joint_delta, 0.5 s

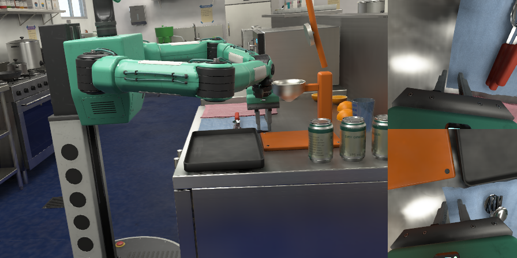R joints 86 23 -92 93 -95 86 -20, 596 -49 13, 1 1 -100, -100 1 -1, 26. L joints 89 31 -96 96 88 -83 -27, 601 117 13, 0 -1 -100, -100 2 0, 28. Torso joints 585. Base. Camera 490 -1461 408, -10 96 -26, 99 8 -8

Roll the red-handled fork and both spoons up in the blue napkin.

R499499497502498501503482 L498501499502498502501472 T499 B500500500
